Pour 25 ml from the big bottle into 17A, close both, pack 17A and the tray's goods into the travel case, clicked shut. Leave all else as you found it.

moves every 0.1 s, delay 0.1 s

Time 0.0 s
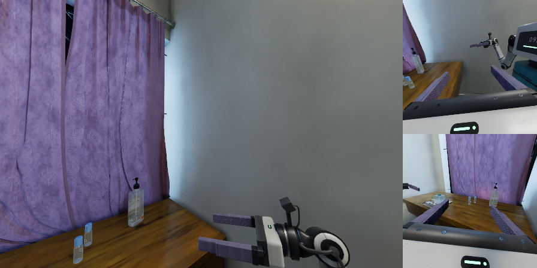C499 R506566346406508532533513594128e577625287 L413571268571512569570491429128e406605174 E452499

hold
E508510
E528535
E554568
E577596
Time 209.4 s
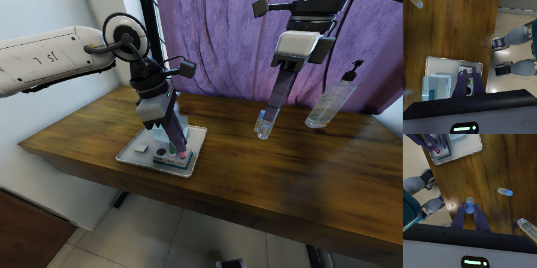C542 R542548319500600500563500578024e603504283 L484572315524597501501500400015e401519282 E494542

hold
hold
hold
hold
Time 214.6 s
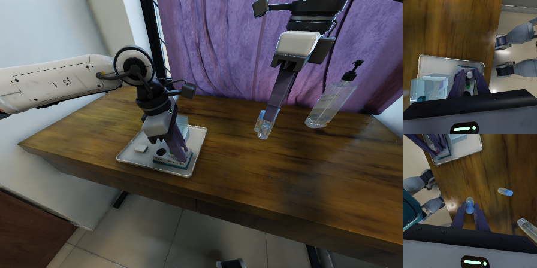C542 R542548319500600500563500578024e603504283 L484582315524597501501500400027e400524282 E494542

hold
hold
hold
hold
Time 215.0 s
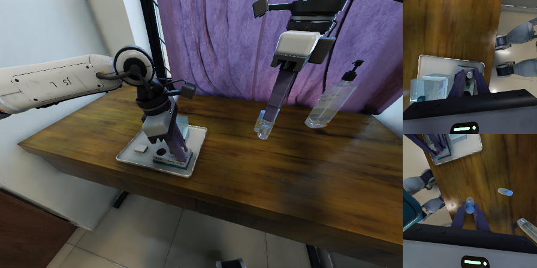C542 R542548319500600500563500578024e603504283 L484582315524597501501500400027e400524282 E494542

hold
hold
hold
hold
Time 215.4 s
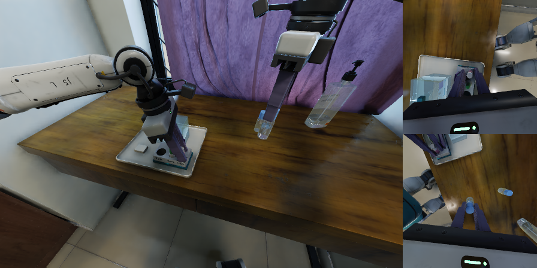C542 R542548319500600500563500578024e603504283 L484582315524597501501500400027e400524282 E494542

hold
hold
hold
hold
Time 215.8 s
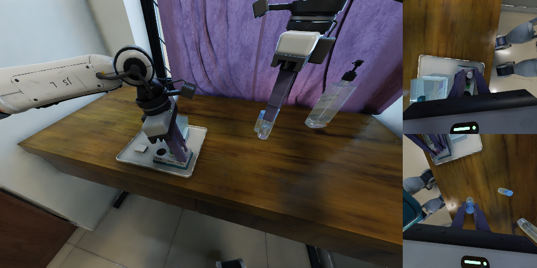C542 R542548319500600500563500578024e603504283 L484582315524597501501500400027e400524282 E494542

hold
hold
hold
hold
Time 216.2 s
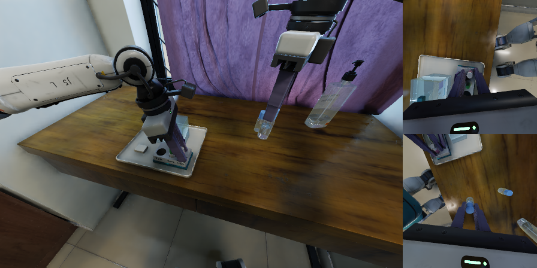C542 R542548319500600500563500578024e603504283 L484582315524597501501500400027e400524282 E494542

hold
hold
hold
hold
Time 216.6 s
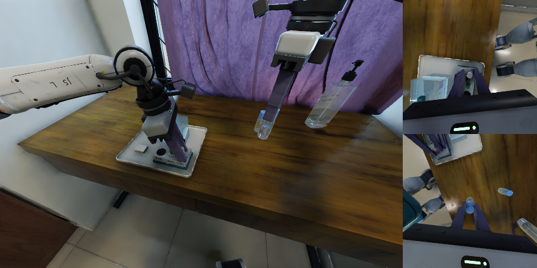C542 R542548319500600500563500578024e603504283 L484582315524597501501500400027e400524282 E494542

hold
hold
hold
hold
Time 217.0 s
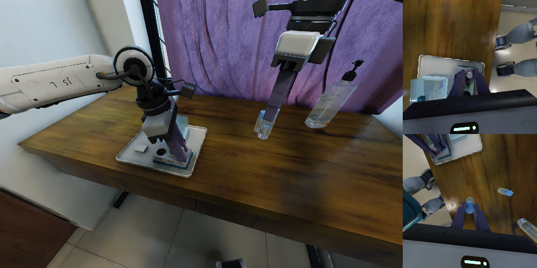C542 R542548319500600500563500578024e603504283 L484582315524597501501500400027e400524282 E494542

hold
hold
hold
hold
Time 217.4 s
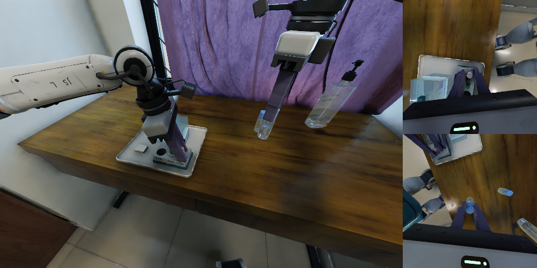C542 R542548319500600500563500578024e603504283 L484582315524597501501500400027e400524282 E494542

hold
hold
hold
hold
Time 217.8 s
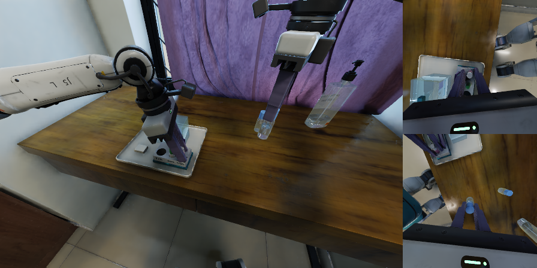C542 R542548319500600500563500578024e603504283 L484582315524597501501500400027e400524282 E494542

hold
hold
hold
hold
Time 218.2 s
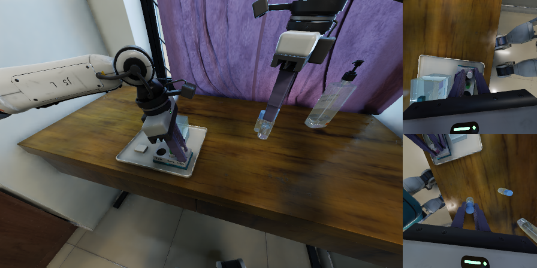C542 R542548319500600500563500578024e603504283 L484582315524597501501500400027e400524282 E494542

hold
hold
hold
hold
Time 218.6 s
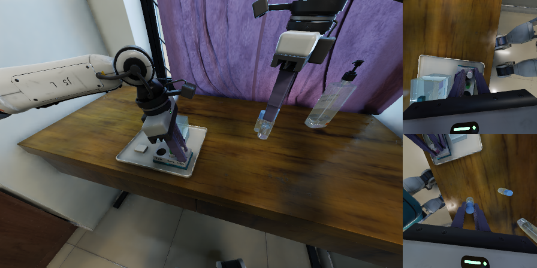C542 R542548319500600500563500578024e603504283 L484582315524597501501500400027e400524282 E494542

hold
hold
hold
hold
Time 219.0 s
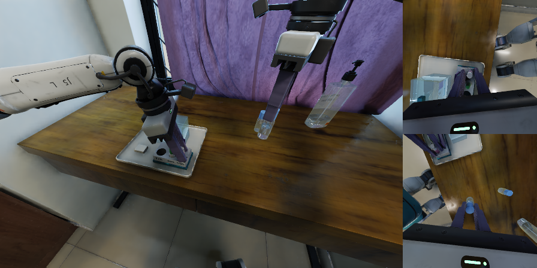C542 R542548319500600500563500578024e603504283 L484582315524597501501500400027e400524282 E494542

hold
hold
hold
hold
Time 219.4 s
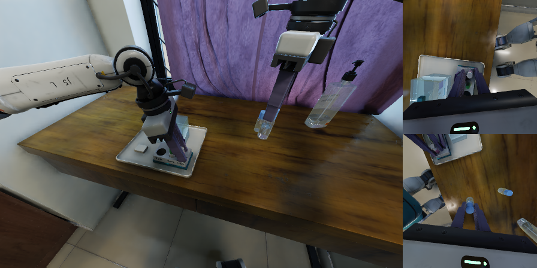C542 R542548319500600500563500578024e603504283 L484582315524597501501500400027e400524282 E494542

hold
hold
hold
hold
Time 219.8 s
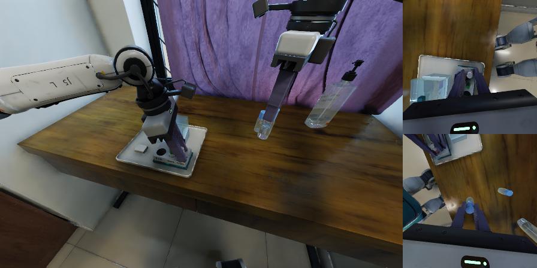C542 R542548319500600500563500578024e603504283 L484582315524597501501500400027e400524282 E494542

hold
hold
hold
hold
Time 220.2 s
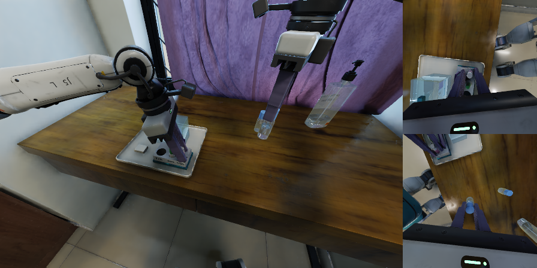C542 R542548319500600500563500578024e603504283 L484582315524597501501500400027e400524282 E494542

hold
hold
hold
hold
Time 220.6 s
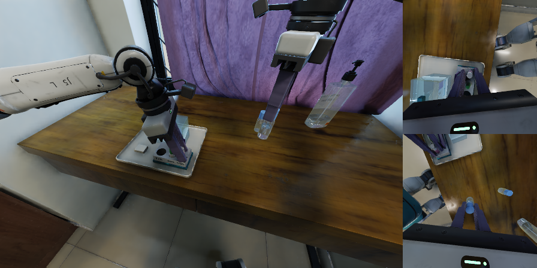C542 R542548319500600500563500578024e603504283 L484582315524597501501500400027e400524282 E494542

hold
hold
hold
hold
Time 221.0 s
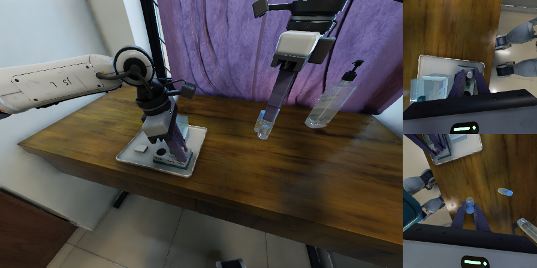C542 R542548319500600500563500578024e603504283 L484582315524597501501500400027e400524282 E494542

hold
hold
hold
hold
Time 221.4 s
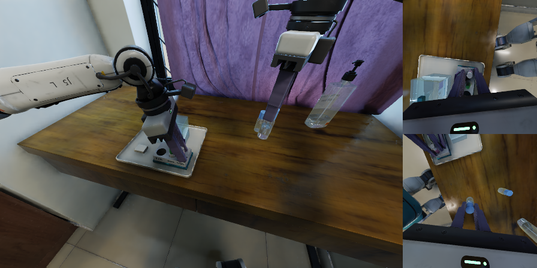C542 R542548319500600500563500578024e603504283 L484582315524597501501500400027e400524282 E494542

hold
hold
hold
hold
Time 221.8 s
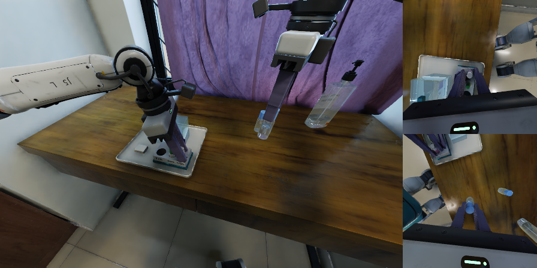C542 R542548319500600500563500578024e603504283 L484582315524597501501500400027e400524282 E494542

hold
hold
hold
hold
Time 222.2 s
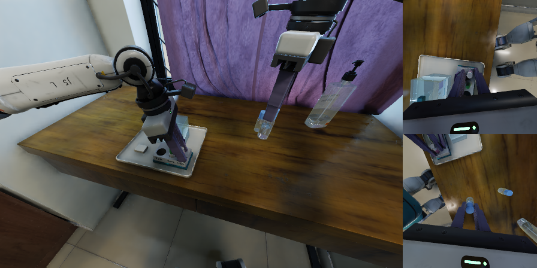C542 R542548319500600500563500578024e603504283 L484582315524597501501500400027e400524282 E494542

hold
hold
hold
hold
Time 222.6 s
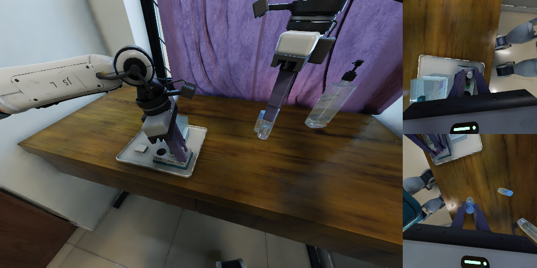C542 R542548319500600500563500578024e603504283 L484582315524597501501500400027e400524282 E494542

hold
hold
hold
hold
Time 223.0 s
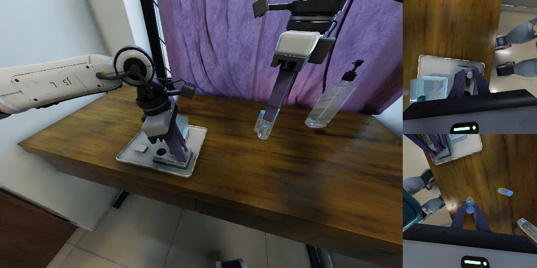C542 R542548319500600500563500578024e603504283 L484582315524597501501500400027e400524282 E494542

hold
hold
hold
hold
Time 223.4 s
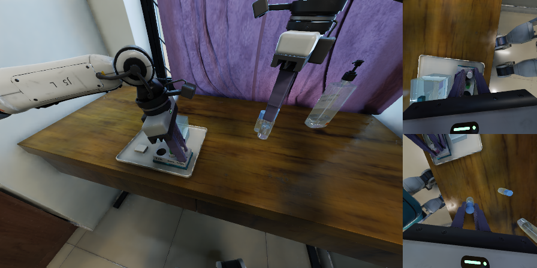C542 R542548319500600500563500578024e603504283 L484582315524597501501500400027e400524282 E494542

hold
hold
hold
hold
